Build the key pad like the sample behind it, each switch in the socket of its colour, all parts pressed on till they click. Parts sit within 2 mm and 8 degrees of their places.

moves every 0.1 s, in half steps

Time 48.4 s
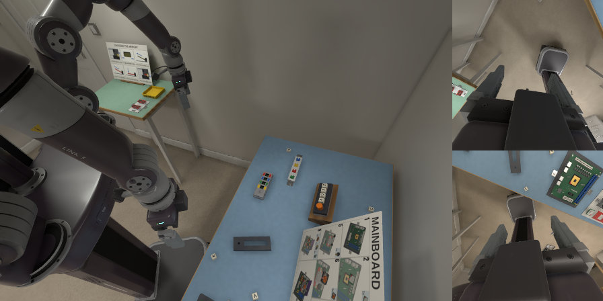C548 R454627303499600499511499401094e424507294 L442632444500600500510500401094e413519414

R497498497 L497498497
R497504497 L497502497
R499516498e500518500 L499516498e500518500
R499534498e499536498 L499532498e500536500
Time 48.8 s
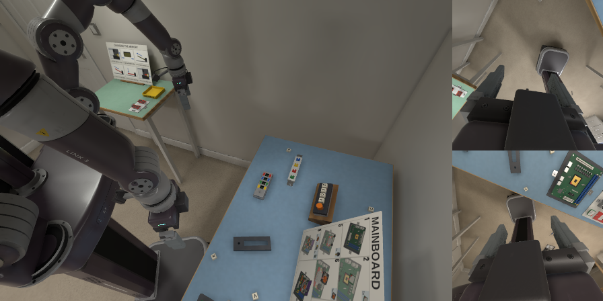C548 R454630303499600499511499401094e425509294 L442635444500600500510500401094e414520414

R497546497e500546500 L497546497e500546500
R499554498e508550503 L497552497e504550505
R499552498e507548502 L499550498e503550503
R499546498e501546502 L499546498e500548500
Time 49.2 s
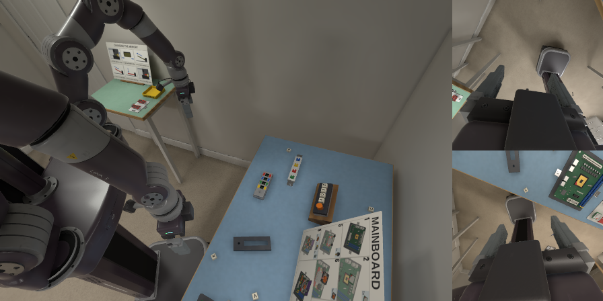C548 R454641303499600499511499401094e426519295 L442646444500600500510500401094e414530415

R497540497e496542498 L499540498e499544498
R496540498e496542498 L497538497e499542498
R497530497e489536496 L497528497e495536494
R499516498e490522498 L497514497
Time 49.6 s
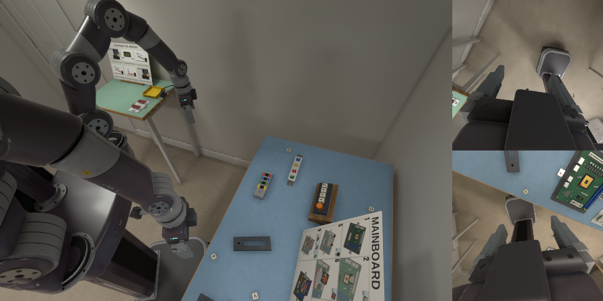C548 R454649303499600499511499401094e425528294 L442653444500600500510500401094e414539414

hold
hold
R497500497
hold
hold
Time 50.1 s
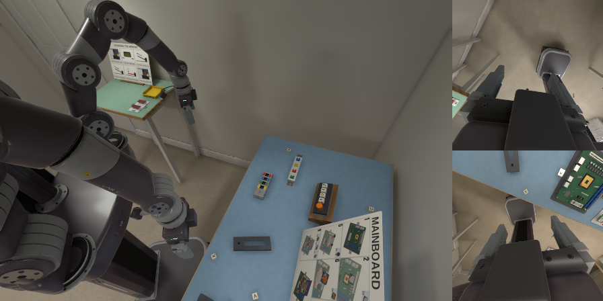C548 R454649303499600499511499401094e424529294 L442653444500600500510500401094e413540414

B502503500
B507510499
B514520498
B520529497
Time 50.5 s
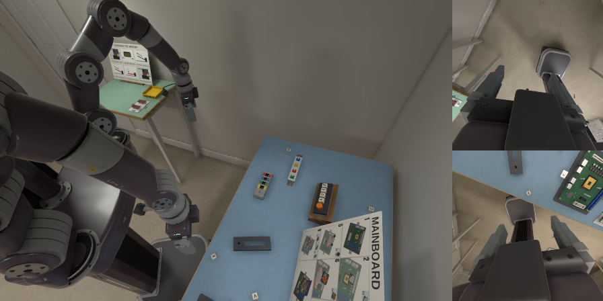C548 R456649307499600500510500401094e426529298 L444652448501600501510501400094e416540418

B526536496
B531543495
B535548494
B537552494
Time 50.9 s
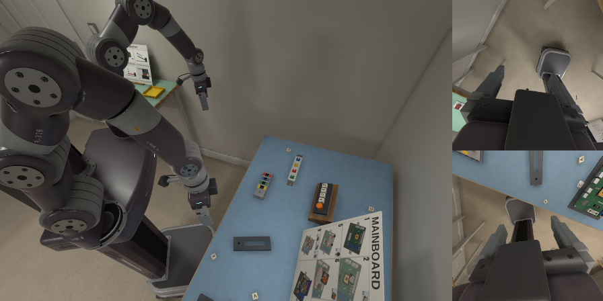C548 R468649327499600499509499400094e437529316 L458653468500600500508500400094e428540436

B539555494
B540556494
B541557493
B539555494
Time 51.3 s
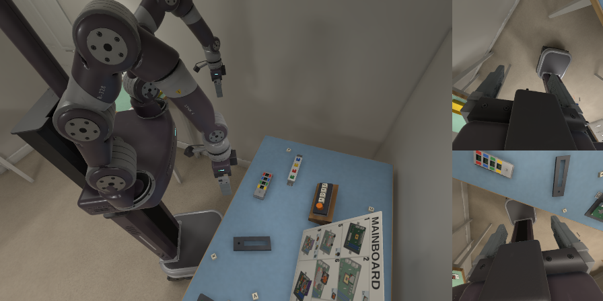C548 R482649350499600499507499400094e450529340 L475653492500600500506500400094e444540460

B537553494
B533547495
B530541495
B525535496
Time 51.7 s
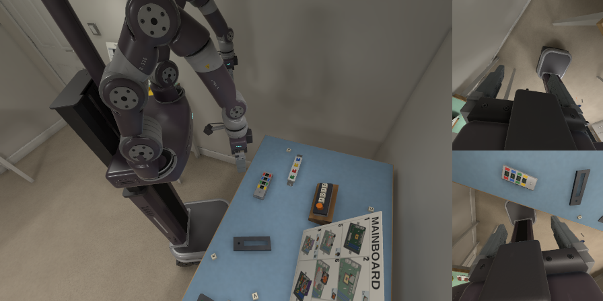C548 R494649370499600499506499400094e463529360 L489653511500600500505500400094e458540480

B519527497
B513518498
B507509499
hold
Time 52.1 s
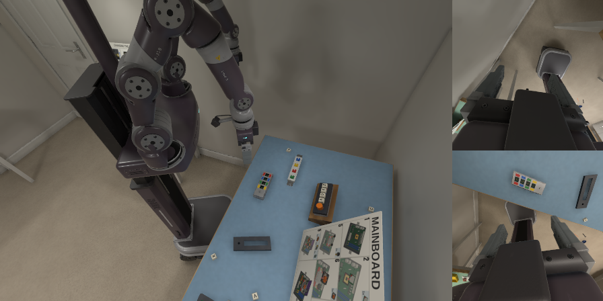C548 R499649376499600499505499400094e468529369 L494654518500600500504500400094e464540488

hold
R497498497 L497498497
hold
hold
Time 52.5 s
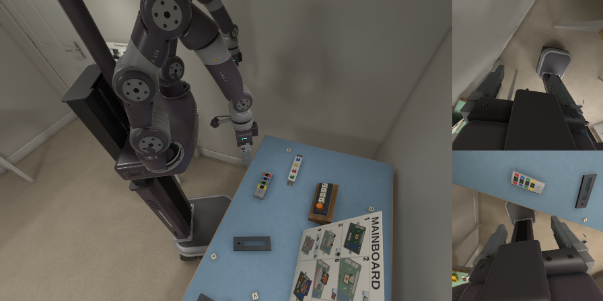C548 R498649376499600499505499400094e468529369 L494653517500600500504500400094e464540489

hold
hold
hold
R500500497500498500460
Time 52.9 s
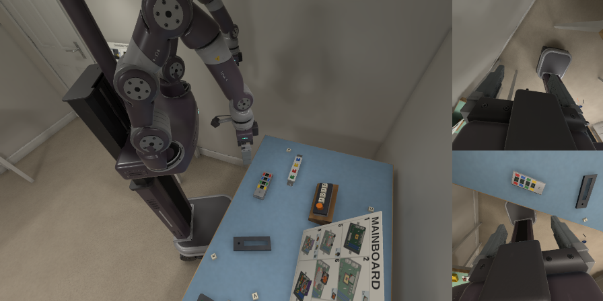C548 R498649376499600499505499400093e468529369 L494653517500600500504500400094e464540489

R518512503502488499460
R540526510502476499460
R564542516502462499472
R581552520500452497500
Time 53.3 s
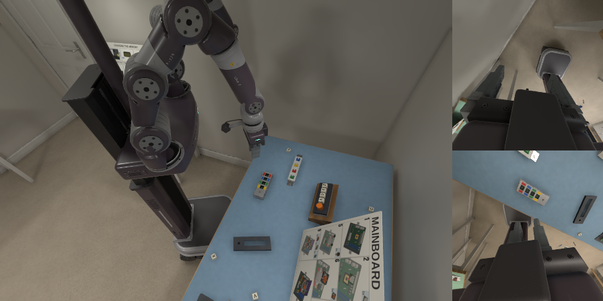C548 R508655378499600500525500403026e476534371 L494653518500600500504500400094e464540489

R588558521500448497500
R589560523500446497500
R589558523500446497500
R591558522500446497500
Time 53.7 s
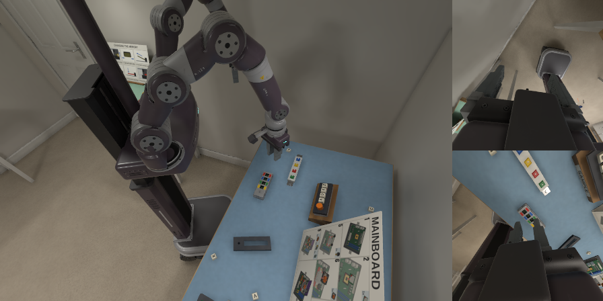C548 R527668383499600500560500420026e492548375 L494653518500600500504500400094e464540489

R591558522500446497500
R588560521500446497500
R578556519500450497500
R566554514500458497500
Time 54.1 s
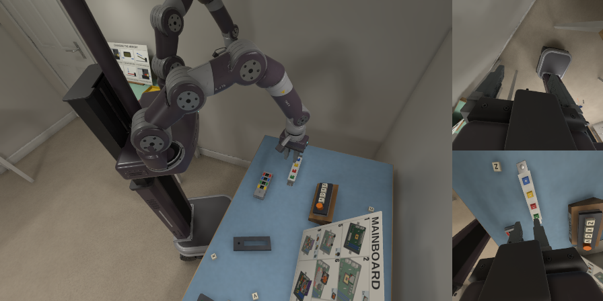C548 R545681388499600500585501447026e503565378 L494653518500600500504500400094e464540489

R545548509500472497500
R524542506500486497500
R508524501
hold
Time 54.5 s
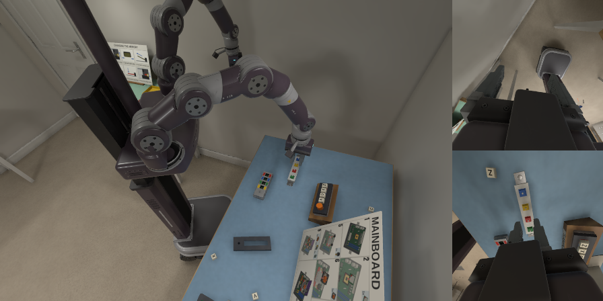C548 R550688389500600499590500456026e507576379 L494653518500600500504500400094e464540489

R499498498502500499500
hold
hold
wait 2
R497496497
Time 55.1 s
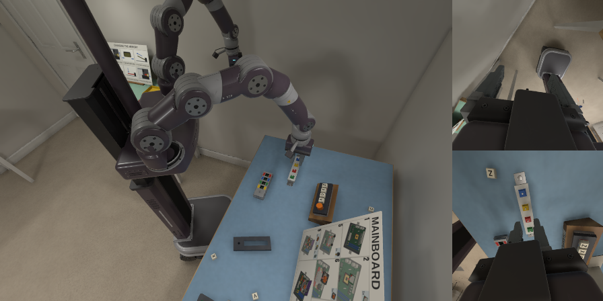C548 R550688389500600500590500456026e507576379 L494653518500600500504500400094e464540489

R496496495
hold
hold
hold
R498512494
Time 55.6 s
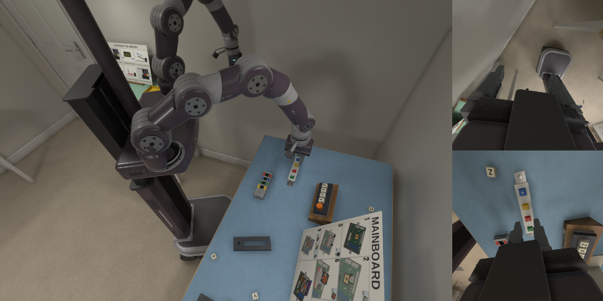C548 R550688388500600500590500456026e507575378 L494653518500600500504500400094e464540489

R494528490
R492536488
R494534490
R496530493
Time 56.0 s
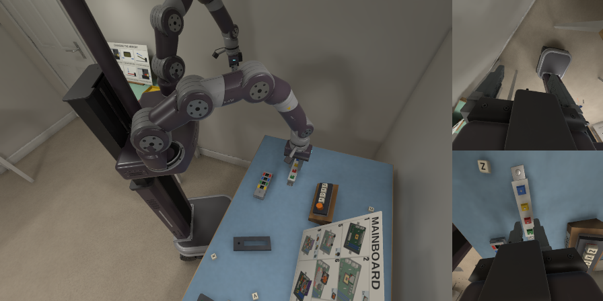C548 R549695387500600500590500456026e509580378 L494653518500600500504500400094e464540489

R496528495
R497522497
R499514498
R499506498
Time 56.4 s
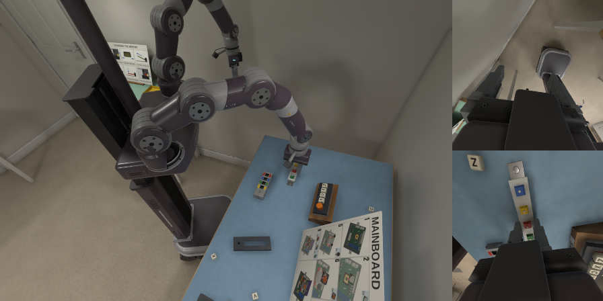C548 R548700386500600500590500456026e509585378 L494653518500600500504500400094e464540489

hold
hold
hold
R499500498500500500474
hold
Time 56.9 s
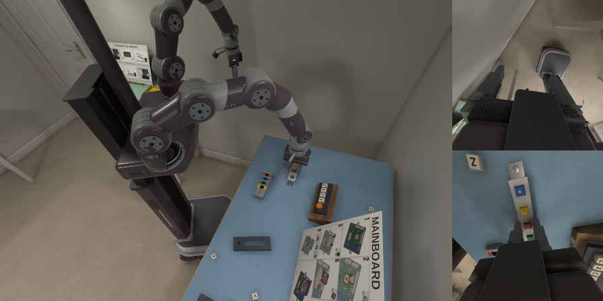C548 R548700386500600500590500456018e509585378 L494653518500600500504500400094e464540489

hold
hold
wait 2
R499490498
R499482498
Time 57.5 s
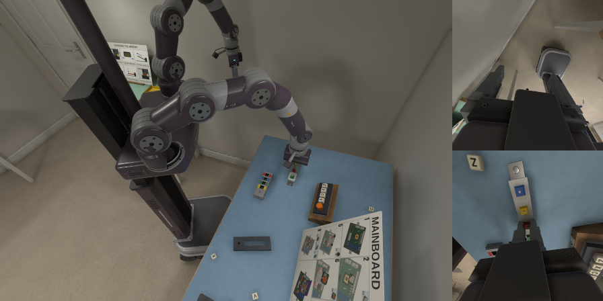C548 R548699386500600500590500456013e509585378 L494653518500600500504500400094e464540489

R497472497
R495466497
R487458498
R475454495
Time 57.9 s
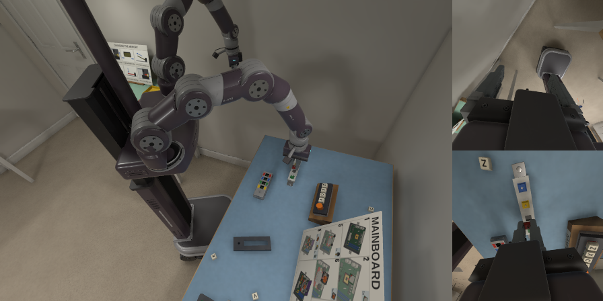C548 R547692386500600500590500456013e508578378 L494653518500600500504500400094e464540489

R447462491
R423474488
R409488487
R409498487
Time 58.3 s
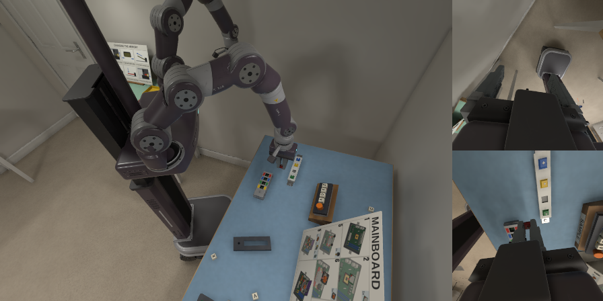C548 R531687384501600500590500456013e503567377 L494653518500600500504500400094e464540489

R417506487500502500500
R433510490
R455518491
R473524494
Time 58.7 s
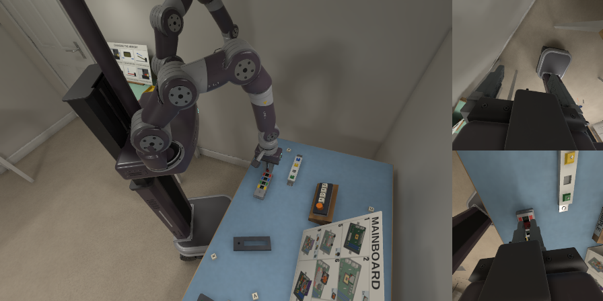C548 R519690383501600500589500455013e500565378 L494653518500600500504500400094e464540489

R489518496
hold
hold
hold
R497504500500498500500
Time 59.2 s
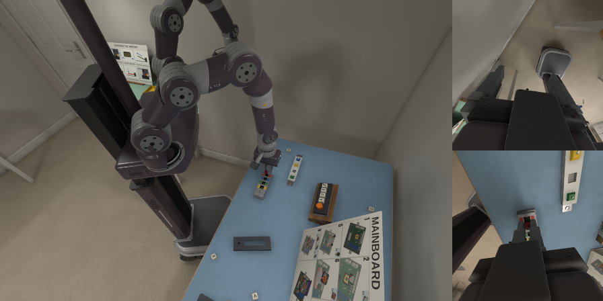C548 R519692383500600500589500455013e501567378 L494653518500600500504500400094e464540489

R497510500
R497514500500498500500
R499514498
R499512498
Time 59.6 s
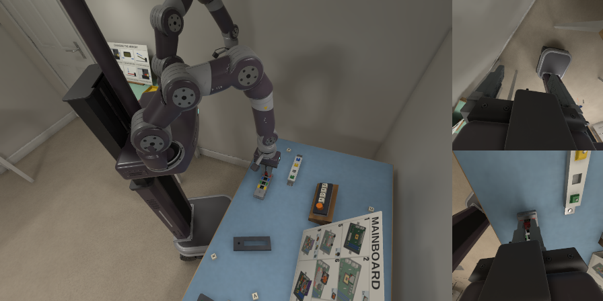C548 R518695383500600500590500456013e502569379 L494653518500600500504500400094e464540489

R499512498
R499512498
R499512498
R499512498
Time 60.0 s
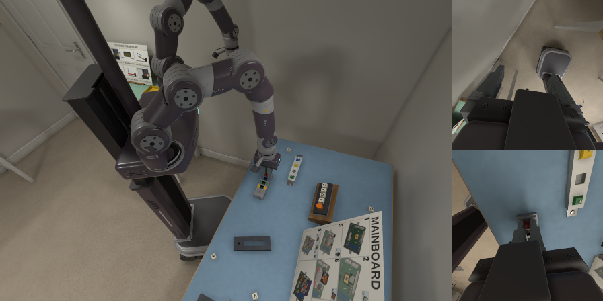C548 R518698383500600500590500456013e503572379 L494653518500600500504500400094e464540489

R499512498
R497514497
R497518497
R497520497
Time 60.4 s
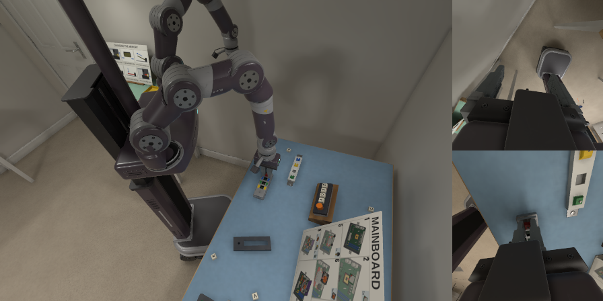C548 R518698383501600500590499456013e503573379 L494653518500600500504500400094e464540489

R497518497
R497510497
R497502497
hold
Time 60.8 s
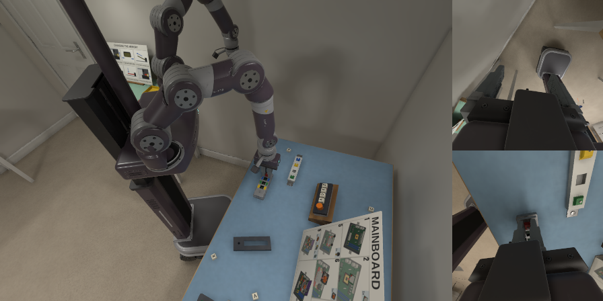C548 R518698383500600500590500456013e503572379 L494654518500600500504500400094e464540489

hold
hold
R497500497500500500513
hold
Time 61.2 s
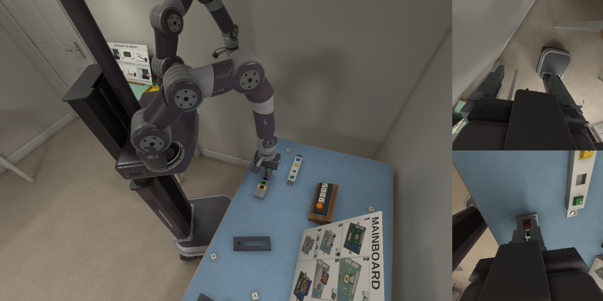C548 R518698383500600500590500456026e503572379 L494653518500600500504500400094e464540489

hold
R499500498
R497498500
R497490500
R499482498
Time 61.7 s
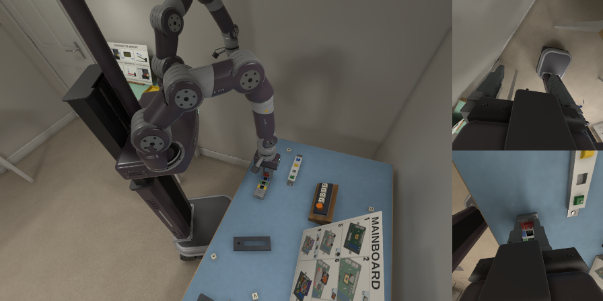C548 R518698383500600500590500456026e503572379 L494653518500600500504500400094e464540489

R499474498
R502468499
R518462508
R538460520
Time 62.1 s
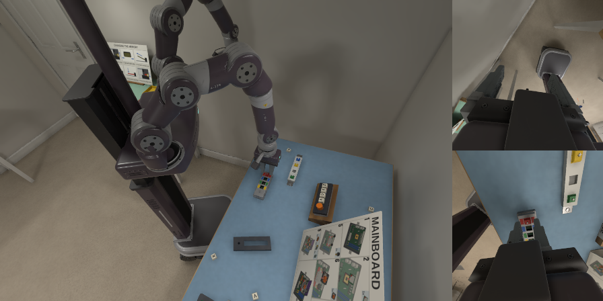C548 R520691384500600500590500456026e501566379 L494653517500600500504500400094e464540489

R566472533
R585486543
R597494548
R599498549
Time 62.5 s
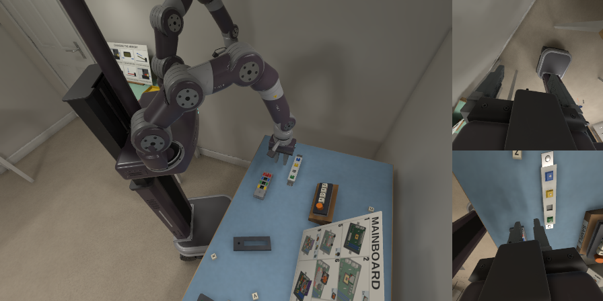C548 R537688392500600499590500456026e503570382 L494653518500600500504500400094e464540489

R593506546
R582514542502502499500
R558530529
R532544515
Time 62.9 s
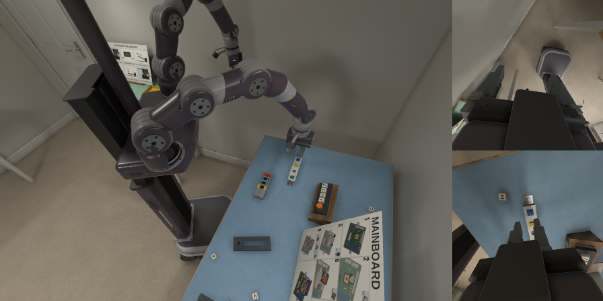C548 R554691401499600499589500455026e508584385 L494653518500600500504500400094e464540489

R511544504
R503534500
R499526498
R496518498
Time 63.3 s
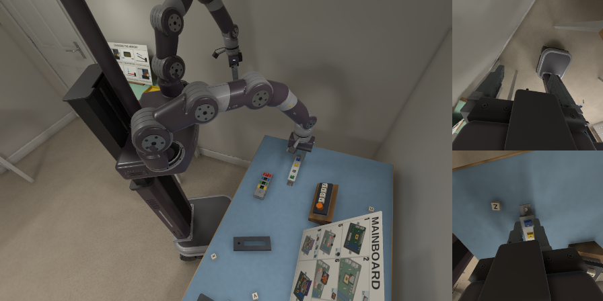C548 R556699401500600499589500455026e509592386 L494653518500600500504500400094e464540489

R497508497
hold
hold
hold
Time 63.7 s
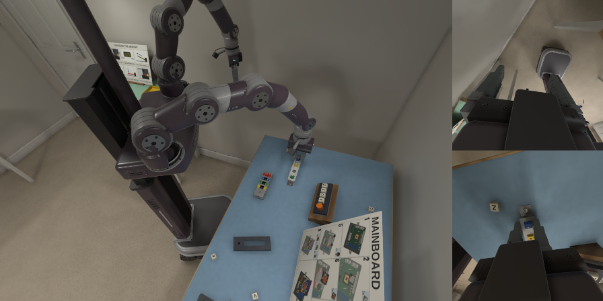C548 R556700401500600500589500455026e509593386 L494653518500600500504500400094e464540489

R499498498500500500474
hold
hold
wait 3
R496492498
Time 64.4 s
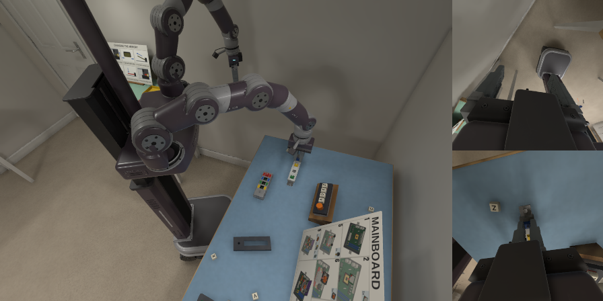C548 R556700401500600500589500455013e509593386 L494653518500600500504500400094e464540489

R496482498
R497472500
R496464498503500500500
R486456491
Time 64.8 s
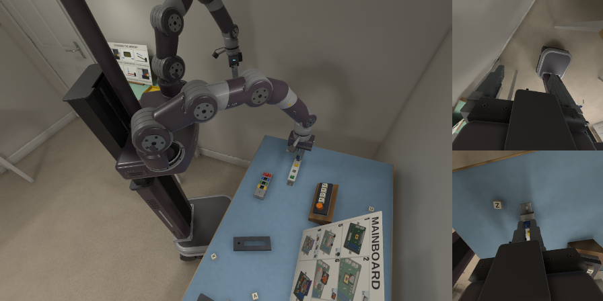C548 R555695402500600500589500455013e508588386 L494653518500600500504500400094e464540489

R473450481
R446460465498500501500
R422476451
R410488443
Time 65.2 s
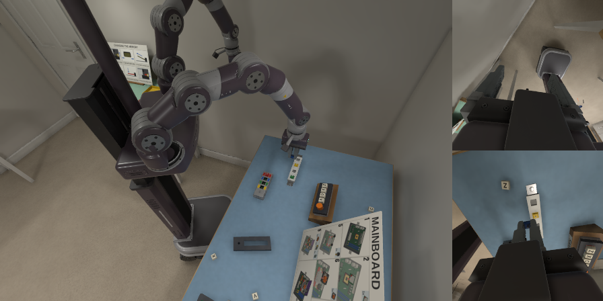C548 R546688396501600500589500455013e505574383 L494654518500600500504500400094e464540489

R407494443
R407498443
R410500443498498501500
R418504449e493476480 Le499500498
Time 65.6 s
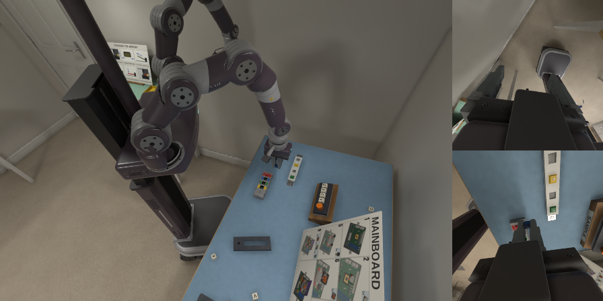C548 R527687384501600501590500456013e500565378 L494653518500600500504500400094e464540489

R431510457
R452520470
R471526482
R486518491
